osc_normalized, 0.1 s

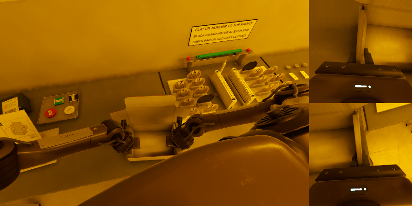R 293 -248 33, 23 -10 -97, -42 -91 -1, 9. L 389 -45 26, 21 -11 -97, -42 -91 1, 22. Base. Camera 117 -36 787, 48 -26 -83, -47 -88 0

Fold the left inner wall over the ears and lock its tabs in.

[0.000, 0.000, 0.000, 0.000, 0.000, 0.000, 1.00, 0.000, 0.000, -0.002, 0.004, -0.002, 0.000, 0.79, 0.000, 0.000, 0.000]
